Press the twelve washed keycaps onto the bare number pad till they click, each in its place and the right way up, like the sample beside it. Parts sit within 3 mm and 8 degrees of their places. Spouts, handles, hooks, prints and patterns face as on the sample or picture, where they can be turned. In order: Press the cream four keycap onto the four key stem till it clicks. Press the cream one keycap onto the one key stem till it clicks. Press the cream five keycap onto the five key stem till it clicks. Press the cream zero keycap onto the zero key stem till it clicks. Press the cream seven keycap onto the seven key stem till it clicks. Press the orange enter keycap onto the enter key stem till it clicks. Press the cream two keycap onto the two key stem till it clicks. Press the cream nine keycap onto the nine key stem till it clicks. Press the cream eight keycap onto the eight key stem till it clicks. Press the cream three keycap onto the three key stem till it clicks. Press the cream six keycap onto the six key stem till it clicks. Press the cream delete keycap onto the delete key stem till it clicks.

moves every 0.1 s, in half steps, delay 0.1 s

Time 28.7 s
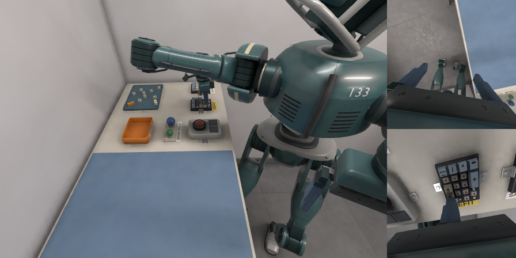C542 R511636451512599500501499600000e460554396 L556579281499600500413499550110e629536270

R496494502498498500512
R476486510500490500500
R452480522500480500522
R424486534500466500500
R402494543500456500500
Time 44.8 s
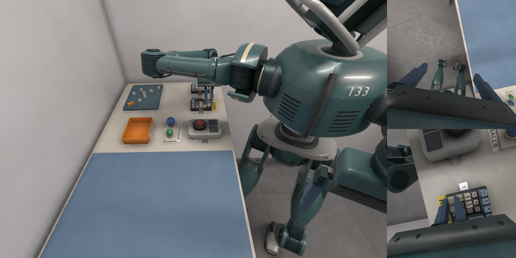C542 R513635451500595469400500502017e461569416 L556579281499600500413499550110e629536270

hold
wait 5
R500496500
R500492500500500500497
R500492500
R500496500500500500484
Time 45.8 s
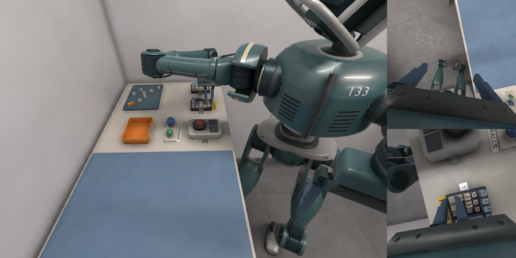C542 R513634450500595469400500502016e461569416 L556579281499600500413499550110e629536270

R500500498
R500502498
R500508500
R500514500
R500516500
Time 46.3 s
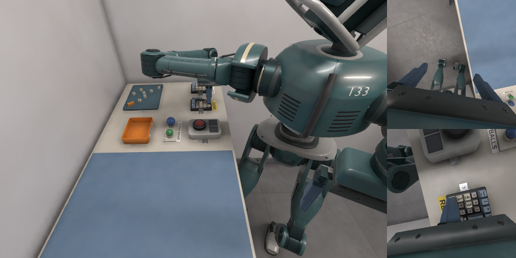C542 R513635450500595469400500502000e461569416 L556579281499600500413499550110e629536270

R500518500
hold
R498518498500500500500
hold
hold
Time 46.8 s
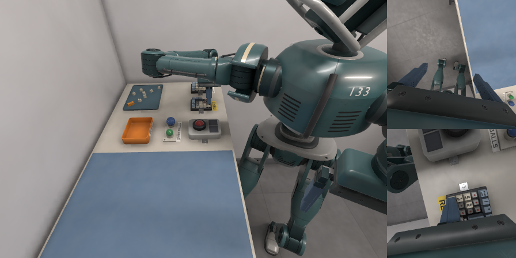C542 R514635450499595469400500502000e461569416 L556579281499600500413499550110e629536270

R498504500
R494492502500496500512
R474484512504484500500e492506470
R452480522508468502522
R420488538512448504500
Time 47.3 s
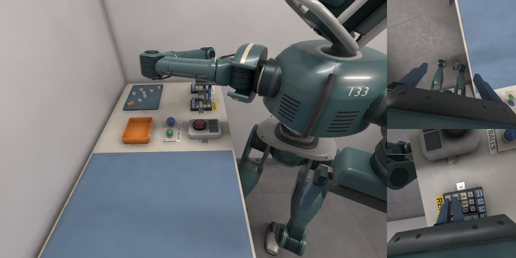C542 R508633453503596472400500491016e460570411 L556579281499600500413499550110e629537270

R396498549516432506500
R382502555518424508500
R382502557518424510500
R380502559516424512500
R376504561514424516500
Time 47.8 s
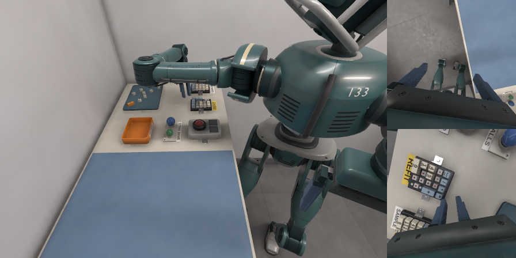C542 R479632466510599490427500432022e459569399 L556579281499600500413499550110e629536270

R370504563510424518500e500508516
R364502565510422518500
R360502563508422520500
R362504559506424522500
R366510555502428522500
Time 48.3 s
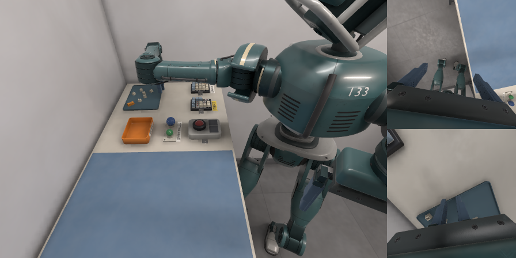C542 R443633481498600500488500401022e459570408 L556579281499600500413499550110e629536270

R376516547500434520500
R402518537500446516500
R436516526500462512500
R468510516500480508500
R490504508
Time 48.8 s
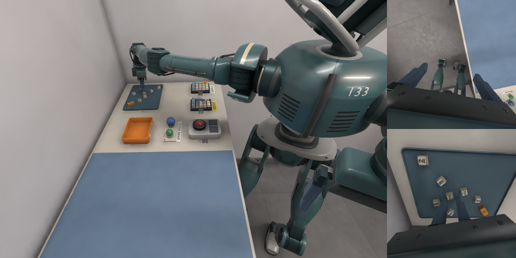C542 R422637489489599496530500405022e465571426 L556579281499600500413499550110e629536270

hold
hold
hold
hold
R500508498
R498516496
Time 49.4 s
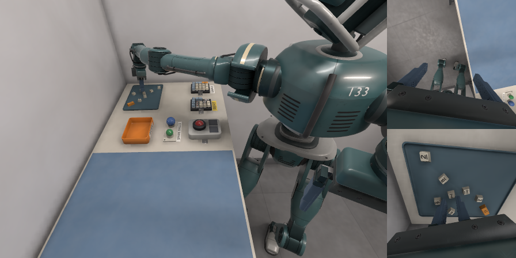C542 R422637489488599496530500405022e465571427 L556579281499600500413499550110e629536270

R498518496
R500514500
R500510500
hold
hold
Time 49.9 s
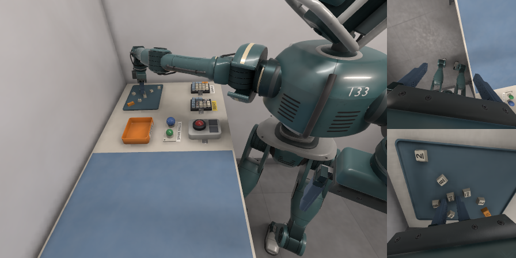C542 R421641489488599496530500405022e465572427 L556579281499600500413499550110e629536270

hold
R500500500500500500490
hold
hold
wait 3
R502478500
